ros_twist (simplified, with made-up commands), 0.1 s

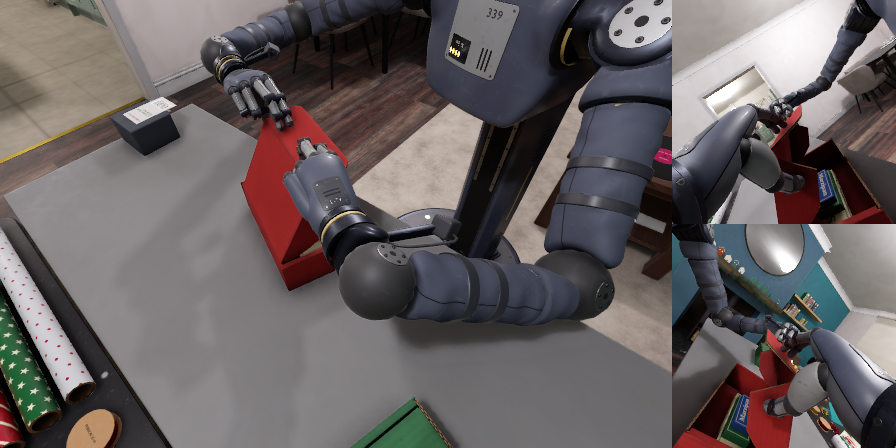R 498 -85 187, -3 72 -70, -3 70 72, 75, tips 15 2 124, 24 92 125, 6 91 126, -10 40 66, -21 39 60. L 507 86 187, -10 -71 -69, 9 69 -72, 75, tips 15 -2 124, 23 -92 125, 6 -91 125, -10 -40 66, -21 -39 60. Base. Camera 659 429 526, -30 -58 -75, -86 50 -5

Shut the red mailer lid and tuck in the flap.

right_twist: {linear: {x: -0.026, y: 0.001, z: -0.022}, angular: {x: -0.06, y: 0.00, z: 0.25}}
right_gripper: {position: 0.074}
right_thumb: {thumb_x: 0.000, thumb_y: 0.000, thumb_z: 0.000}
right_index: {index_x: 0.000, index_y: 0.000, index_z: 0.000}
right_middle: {middle_x: 0.000, middle_y: 0.000, middle_z: 0.000}
right_ring: {ring_x: 0.000, ring_y: 0.000, ring_z: 0.000}
right_little: {little_x: 0.000, little_y: 0.000, little_z: 0.000}
left_twist: {linear: {x: -0.023, y: 0.003, z: -0.024}, angular: {x: 0.06, y: -0.04, z: -0.25}}
left_gripper: {position: 0.074}
left_thumb: {thumb_x: 0.000, thumb_y: 0.000, thumb_z: 0.000}
left_index: {index_x: 0.000, index_y: 0.000, index_z: 0.000}
left_middle: {middle_x: 0.000, middle_y: 0.000, middle_z: 0.000}
left_ring: {ring_x: 0.000, ring_y: 0.000, ring_z: 0.000}
left_little: {little_x: 0.000, little_y: 0.000, little_z: 0.000}
cmd_vel: {linear: {x: 0.000, y: 0.000}, angular: {z: 0.00}}
